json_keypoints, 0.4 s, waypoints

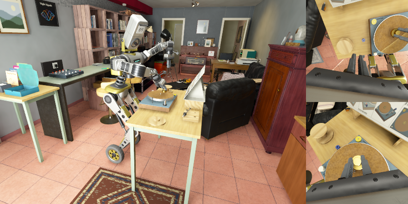R 364 50 137, 29 60 -75, 90 -44 0, 23. L 320 269 299, 0 1 -100, -31 -95 -1, 9. Base. Camera 837 -1321 581, -36 85 -37, 92 40 2
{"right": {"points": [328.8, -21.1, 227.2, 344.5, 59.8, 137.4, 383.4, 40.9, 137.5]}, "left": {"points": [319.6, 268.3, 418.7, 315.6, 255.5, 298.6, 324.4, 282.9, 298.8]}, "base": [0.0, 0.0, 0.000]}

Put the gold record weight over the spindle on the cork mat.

{"right": {"points": [324.4, -18.4, 225.5, 345.2, 60.6, 136.3, 373.2, 47.4, 136.5]}, "left": {"points": [319.4, 268.2, 418.7, 315.3, 255.1, 298.6, 324.3, 283.1, 298.8]}}
